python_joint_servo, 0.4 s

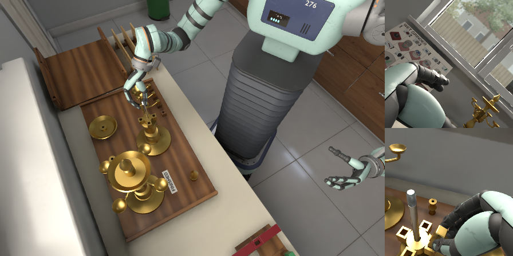R joints 25 27 6 113 62 -112 101, 524 -287 217, 23 51 -83, 77 -62 -17, 6, tips 13 29 104, 18 49 105, 4 46 106. L joints -2 74 -25 106 20 42 108, 415 291 250, 17 -98 9, -98 -18 -9, 81, tips 13 10 103, 18 -89 104, 3 -89 105. Torso joints 285. Camera 807 70 829, -43 -24 -87, -53 85 2
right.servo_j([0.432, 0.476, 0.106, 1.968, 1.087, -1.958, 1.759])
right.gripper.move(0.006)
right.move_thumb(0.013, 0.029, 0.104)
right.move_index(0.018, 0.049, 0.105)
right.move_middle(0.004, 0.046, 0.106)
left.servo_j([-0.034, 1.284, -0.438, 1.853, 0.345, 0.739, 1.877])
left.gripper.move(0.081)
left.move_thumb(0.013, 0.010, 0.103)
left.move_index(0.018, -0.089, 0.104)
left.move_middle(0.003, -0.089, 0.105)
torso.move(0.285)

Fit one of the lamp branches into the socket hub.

right.servo_j([0.449, 0.515, 0.082, 1.932, 1.114, -1.910, 1.596])
right.gripper.move(0.000)
right.move_thumb(0.015, 0.044, 0.100)
right.move_index(0.017, 0.039, 0.101)
right.move_middle(0.004, 0.042, 0.104)
